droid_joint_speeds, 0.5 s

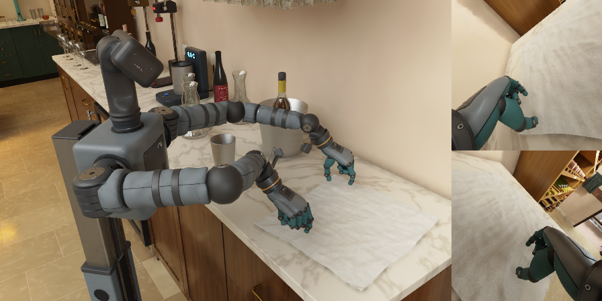R joints 96 -3 -108 88 -120 83 -59, 466 90 39, 4 10 -99, 93 -36 0, 35, tips 15 13 124, 15 81 125, 6 44 74, -10 40 66, -22 39 60. L joints 79 55 -83 66 77 -47 -3, 594 355 39, 5 15 -99, -97 25 -1, 35, tips 15 -12 124, 15 -81 126, 6 -44 74, -10 -40 66, -22 -39 60. Torso joints 779. Camera 510 -784 716, -23 86 -45, 97 23 -6

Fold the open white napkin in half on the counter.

[-0.17, 0.01, 0.03, -0.03, -0.16, 0.03, -0.01, 0.64, 0.000, 0.000, 0.000, 0.000, 0.000, 0.000, 0.000, 0.000, 0.000, 0.000, 0.000, 0.000, 0.000, 0.000, 0.000, -0.07, -0.04, -0.02, -0.06, 0.01, 0.08, -0.04, 0.63, 0.000, 0.000, 0.000, 0.000, 0.000, 0.000, 0.000, 0.000, 0.000, 0.000, 0.000, 0.000, 0.000, 0.000, 0.000, -0.002]
